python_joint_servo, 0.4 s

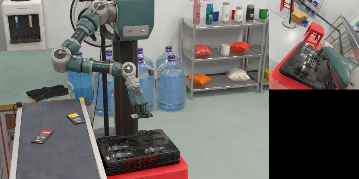R joints 48 42 -82 114 19 -67 79, 466 -33 679, -2 12 -99, 100 8 -1, 26, tips 17 19 107, 16 74 108, 6 46 62, -10 43 56, -22 41 51. Torso joints 592. Camera 2037 -439 1435, -91 21 -36, 23 97 -1
arm.servo_j([0.835, 0.727, -1.435, 1.994, 0.334, -1.164, 1.385])
arm.gripper.move(0.026)
arm.move_thumb(0.017, 0.019, 0.107)
arm.move_index(0.016, 0.074, 0.108)
arm.move_middle(0.006, 0.046, 0.062)
arm.move_ring(-0.010, 0.043, 0.056)
arm.move_little(-0.022, 0.041, 0.051)
torso.move(0.592)

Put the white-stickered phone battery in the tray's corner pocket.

arm.servo_j([0.738, 0.594, -1.486, 1.791, 0.183, -1.067, 1.447])
arm.gripper.move(0.011)
arm.move_thumb(0.017, 0.032, 0.103)
arm.move_index(0.018, 0.060, 0.103)
arm.move_ring(-0.011, 0.043, 0.055)
arm.move_little(-0.021, 0.041, 0.051)
